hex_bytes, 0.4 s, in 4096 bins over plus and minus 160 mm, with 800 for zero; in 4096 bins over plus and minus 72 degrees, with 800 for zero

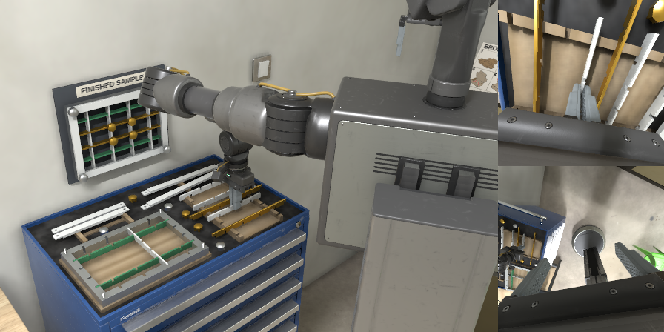R 436 353 1213, 0 100 0, 96 0 -26, 110. L -19 826 1247, 0 100 0, -66 0 75, 4. Base. Camera 850, 1 49 87, 100 -3 0

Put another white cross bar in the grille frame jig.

8008008008008008000008217FF66C8017FF855FF7800800800
